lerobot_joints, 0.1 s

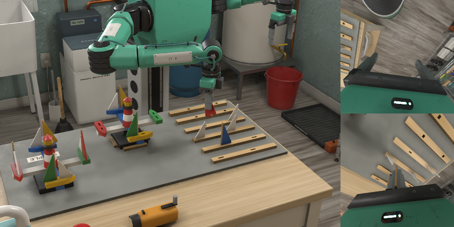R joints 89 48 -85 103 90 -94 22, 586 -243 989, 1 0 -100, -54 84 0, 3. L joints 105 58 -87 121 -75 100 -116, 470 262 1094, 0 0 -100, 0 100 0, 110. Torso joints 614. Base. Camera 1748 -1349 1833, -68 55 -48, 62 78 1
{"right_j1.pos": 89.2, "right_j2.pos": 48.1, "right_j3.pos": -85.2, "right_j4.pos": 103.0, "right_j5.pos": 90.1, "right_j6.pos": -93.9, "right_j7.pos": 22.5, "right_grip.pos": 3, "left_j1.pos": 105.5, "left_j2.pos": 58.1, "left_j3.pos": -86.8, "left_j4.pos": 120.6, "left_j5.pos": -74.6, "left_j6.pos": 100.0, "left_j7.pos": -116.0, "left_grip.pos": 100, "t1.pos": 614.4, "forward.pos": 0.0, "left.pos": 0.0, "turn_left.pos": 0.0}

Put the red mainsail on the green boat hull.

{"right_j1.pos": 89.0, "right_j2.pos": 55.7, "right_j3.pos": -84.1, "right_j4.pos": 109.0, "right_j5.pos": 91.4, "right_j6.pos": -94.8, "right_j7.pos": 34.4, "right_grip.pos": 0, "left_j1.pos": 105.5, "left_j2.pos": 58.1, "left_j3.pos": -86.8, "left_j4.pos": 120.6, "left_j5.pos": -74.6, "left_j6.pos": 100.0, "left_j7.pos": -116.0, "left_grip.pos": 100, "t1.pos": 614.4, "forward.pos": 0.0, "left.pos": 0.0, "turn_left.pos": 0.0}
